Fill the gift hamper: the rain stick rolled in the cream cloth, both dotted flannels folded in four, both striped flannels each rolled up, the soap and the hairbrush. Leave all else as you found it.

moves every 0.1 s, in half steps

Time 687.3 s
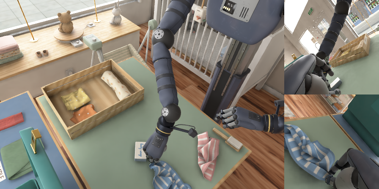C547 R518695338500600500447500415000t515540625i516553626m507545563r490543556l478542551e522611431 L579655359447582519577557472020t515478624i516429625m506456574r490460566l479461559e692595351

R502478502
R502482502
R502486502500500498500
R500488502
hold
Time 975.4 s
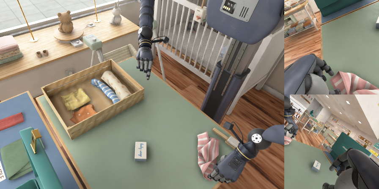C547 R509656423500585447500447415018t515524624i515570626m506544574r490541566l479539560e511593540 L574695328481597516565500576019t515477625i516429626m506456574r490460566l478461560e657594326

L500508502
L498510502
L498512502
L497512504
L499510504
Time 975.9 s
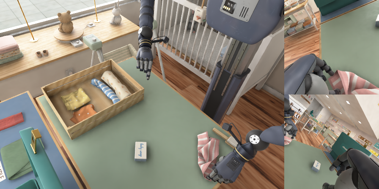C547 R509656423500585447500447415018t515524624i515570626m506544574r490541566l479539560e511593540 L574698328481597516565500576019t515477625i516429626m506456574r490460566l478461560e656596327

L500506502
hold
hold
L500500500
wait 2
L500502500
L500506502
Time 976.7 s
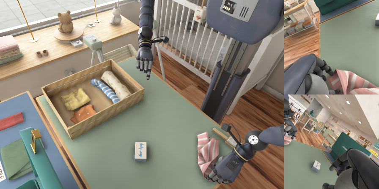C547 R509656423500585447500447415018t515524624i515570626m506544574r490541566l479539560e511593540 L574699328481597516565500576019t515477625i516429626m506456574r490460566l478461560e655597327

L500508502
L498508502
L498508502
L500510502i499500500
hold
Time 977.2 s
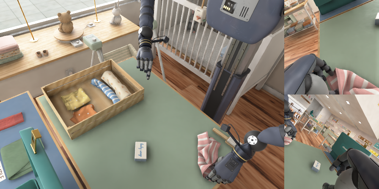C547 R509656423500585447500447415018t515524624i515570626m506544574r490541566l479539560e511593540 L573700329481597516565500576020t515477624i515429626m506456574r490460566l478461560e655598328

L500508502
hold
R500500498 Li500500499
Lt501500500
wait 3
Lt500497499i500501500
Lt501492499i501506500m500500497r500500498l501500498
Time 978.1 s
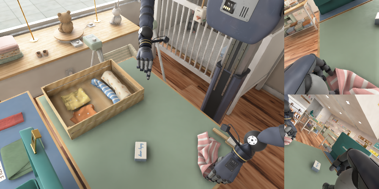C547 R509656423500585447500447415018t515524624i515570626m506544574r490541566l479539560e511593540 L573700329481597516565500576019t515477624i515429625m506456574r490460566l478461560e655598328

Lt501488498i501510498r500500497
L500508500m500500497l501500497
L500508500t500492499i501507499m500500497r500500497
Lm500500497r500500497l501500497
L500508500t499496500i500503500m500500497r500500497
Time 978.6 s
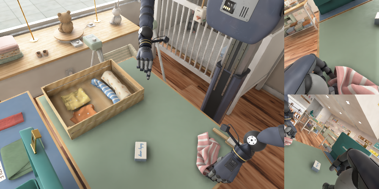C547 R509656423500585447500447415018t515524624i515570626m506544574r490541566l479539560e511593540 L573700329481597516565500576002t517465622i517440623m507456569r490460562l479461556e655598328

Lt499495499i500504499m500500497r500500497l500500498
Lt499495499i500505499m500500497r500499497l500500498
Lt499495499m500500497l500500498
Lm500500497r500499498l500499498
Lt499496500i500502500m500499498
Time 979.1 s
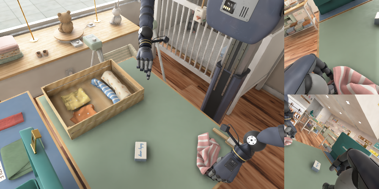C547 R509656423500585447500447415018t515524624i515570626m506544574r490541566l479539560e511593540 L573701329481597516565500576000t517461622i517444623m507456565r490459558l479460553e655598328

Li500503500m500499498r499499498l500499499
L500508500t499496499m500499499l500499499
Lt499495499i501504499r500499499
Li501505499r500498499l500499499
hold
Lt499494498
L500510500i500505498
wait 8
L500508498
hold
hold
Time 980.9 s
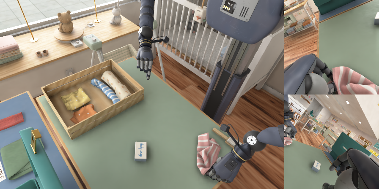C547 R509656423500585447500447415018t515524624i515570626m506544574r490541566l479539560e511593540 L573700329481597516565500576000t517461623i516445624m507455563r490457555l478458551e655598328

L500500498t500490497i502509497
Lt500489497
L500494498t500489496i502510496
L500486498t499494498i500506498
L500478498t499495499i500505499
